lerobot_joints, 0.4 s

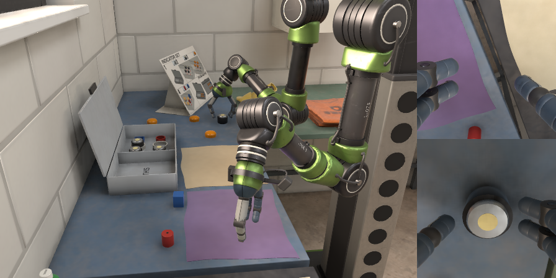R joints 59 -3 122 35 -97 127, 323 -504 40, -1 0 -100, -100 -8 1, 59, tips 0 -39 145, 12 37 146, -12 37 146. L joints 23 -4 138 -26 -100 -151, 376 397 119, 0 0 -100, 43 90 0, 52, tips 0 35 146, 12 -34 146, -12 -34 146. Torso joints 568. Base. Camera 502 1003 594, -7 -91 -41, -100 8 -1
{"right_j1.pos": 59.2, "right_j2.pos": -3.1, "right_j3.pos": 121.7, "right_j4.pos": 35.4, "right_j5.pos": -97.0, "right_j6.pos": 127.3, "right_grip.pos": 47, "right_thumb_x.pos": 0.0, "right_thumb_y.pos": -38.6, "right_thumb_z.pos": 145.1, "right_index_x.pos": 11.5, "right_index_y.pos": 37.1, "right_index_z.pos": 146.5, "right_middle_x.pos": -11.5, "right_middle_y.pos": 37.4, "right_middle_z.pos": 146.3, "left_j1.pos": 23.1, "left_j2.pos": -3.8, "left_j3.pos": 137.5, "left_j4.pos": -25.6, "left_j5.pos": -100.1, "left_j6.pos": -150.9, "left_grip.pos": 41, "left_thumb_x.pos": 0.0, "left_thumb_y.pos": 35.3, "left_thumb_z.pos": 145.6, "left_index_x.pos": 11.5, "left_index_y.pos": -33.6, "left_index_z.pos": 146.4, "left_middle_x.pos": -11.5, "left_middle_y.pos": -33.7, "left_middle_z.pos": 146.4, "t1.pos": 567.8, "forward.pos": 0.0, "left.pos": 0.0, "turn_left.pos": 0.0}

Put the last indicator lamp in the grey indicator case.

{"right_j1.pos": 59.4, "right_j2.pos": -3.8, "right_j3.pos": 120.8, "right_j4.pos": 35.7, "right_j5.pos": -95.5, "right_j6.pos": 126.3, "right_grip.pos": 47, "right_thumb_x.pos": 0.0, "right_thumb_y.pos": -38.8, "right_thumb_z.pos": 145.1, "right_index_x.pos": 11.5, "right_index_y.pos": 37.5, "right_index_z.pos": 146.5, "right_middle_x.pos": -11.5, "right_middle_y.pos": 37.8, "right_middle_z.pos": 146.3, "left_j1.pos": 23.0, "left_j2.pos": -3.8, "left_j3.pos": 137.5, "left_j4.pos": -25.6, "left_j5.pos": -100.1, "left_j6.pos": -150.9, "left_grip.pos": 42, "left_thumb_x.pos": 0.0, "left_thumb_y.pos": 35.2, "left_thumb_z.pos": 145.6, "left_index_x.pos": 11.5, "left_index_y.pos": -34.3, "left_index_z.pos": 146.4, "left_middle_x.pos": -11.5, "left_middle_y.pos": -33.8, "left_middle_z.pos": 146.4, "t1.pos": 567.8, "forward.pos": 0.1, "left.pos": 0.0, "turn_left.pos": 0.0}
